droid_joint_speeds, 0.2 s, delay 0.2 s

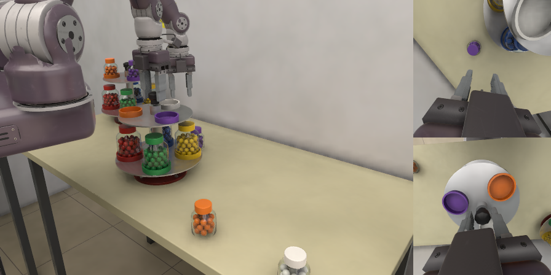R joints -38 25 16 107 0 30 -163, 357 39 241, 1 1 -100, -35 94 0, 42. L joints -3 48 3 93 0 35 -109, 515 166 194, 1 0 -100, -93 37 -1, 44. Torso joints 837. Base. Camera -46 -817 493, 52 77 -38, 83 -56 -2

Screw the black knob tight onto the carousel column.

[0.00, 0.01, 0.00, -0.01, 0.00, 0.00, 0.02, 0.74, 0.00, 0.00, 0.00, 0.00, 0.00, 0.00, 0.00, 0.53, 0.000, 0.000, 0.000, 0.00]
